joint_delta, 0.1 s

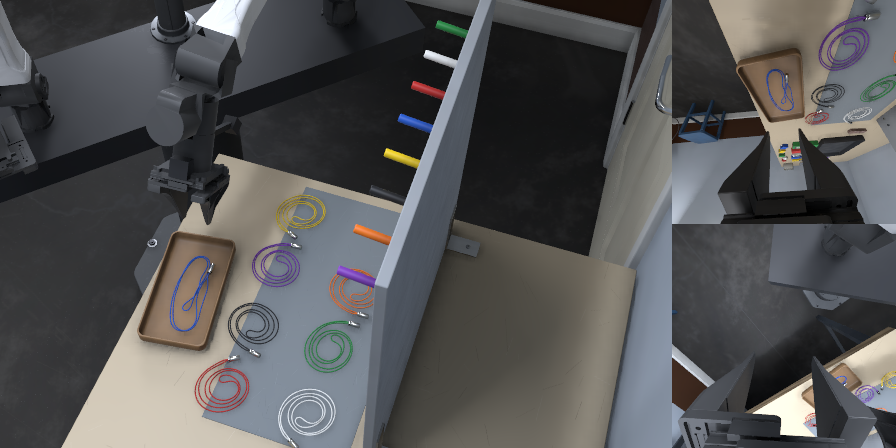R joints -17 2 93 88 91 -20, 270 -382 218, -5 1 -100, -6 100 1, 75. L joints 50 46 53 45 95 5, 435 -126 135, 44 -39 -81, 68 73 2, 38. Camera 1230 -278 1262, -50 25 -83, 44 90 0

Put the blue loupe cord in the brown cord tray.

L500495504506500500500
